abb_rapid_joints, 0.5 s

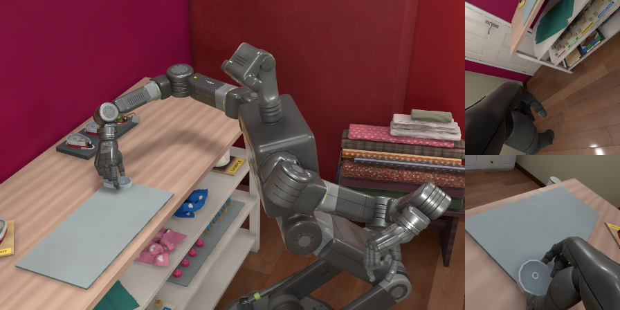R joints 104 53 -100 86 129 -65 -48, 507 -208 845, -20 6 -98, 26 96 0, 34, tips 15 13 124, 15 80 126, 7 43 72, -10 40 64, -21 39 58. L joints -51 -6 130 117 118 -110 -85, -121 464 921, 11 40 -91, -97 26 0, 12, tips 15 -27 124, 16 -65 126, 7 -44 74, -10 -40 66, -21 -39 59. Torso joints 181. Base. Camera 401 1533 1941, -13 -85 -51, -99 16 -1
T_ROB_R: MoveAbsJ [104.0,52.7,-100.3,86.3,128.6,-64.6,-47.7], vmax, fine, tool0;
T_ROB_R: g_MoveTo 34.0;
T_ROB_R: Set_thumb [15.2,12.7,124.4];
T_ROB_R: Set_index [15.5,80.2,125.6];
T_ROB_R: Set_middle [6.6,43.3,72.0];
T_ROB_R: Set_ring [-9.7,40.1,63.9];
T_ROB_R: Set_little [-21.1,39.5,57.8];
T_ROB_L: MoveAbsJ [-51.1,-6.4,129.9,117.3,118.4,-110.3,-84.6], vmax, fine, tool0;
T_ROB_L: g_MoveTo 11.9;
T_ROB_L: Set_thumb [14.7,-27.5,124.2];
T_ROB_L: Set_index [15.7,-65.1,125.9];
T_ROB_L: Set_middle [6.7,-43.7,73.8];
T_ROB_L: Set_ring [-9.7,-40.1,65.8];
T_ROB_L: Set_little [-21.4,-38.9,59.3];
Set_torso [181.4];
Set_base [0.0,0.0,0.0];

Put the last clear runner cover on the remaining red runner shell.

T_ROB_R: MoveAbsJ [106.4,53.2,-99.3,86.9,128.5,-66.6,-44.2], vmax, fine, tool0;
T_ROB_R: g_MoveTo 19.0;
T_ROB_R: Set_thumb [15.2,23.6,123.5];
T_ROB_R: Set_index [15.4,69.5,124.8];
T_ROB_R: Set_middle [6.6,43.3,66.8];
T_ROB_R: Set_ring [-9.7,40.0,58.8];
T_ROB_R: Set_little [-20.8,39.5,54.2];
T_ROB_L: Set_thumb [14.8,-27.5,124.1];
T_ROB_L: Set_index [15.6,-65.2,125.9];
T_ROB_L: Set_middle [6.6,-43.7,73.2];
T_ROB_L: Set_ring [-9.7,-40.1,65.9];
T_ROB_L: Set_little [-20.8,-39.0,58.7];
